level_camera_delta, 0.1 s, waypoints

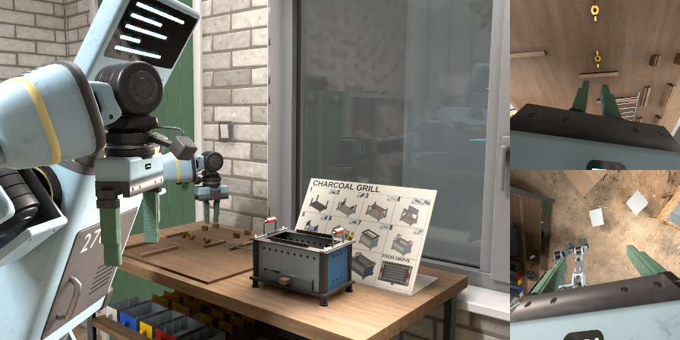R -165 178 683, 1 100 0, -20 0 -98, 110. L -154 378 1792, 0 100 -1, 87 1 49, 23. Base. Camera 482, 0 11 99, 100 0 0

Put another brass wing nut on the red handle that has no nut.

R500500499500500501500 L466513543501483500501 B500501500
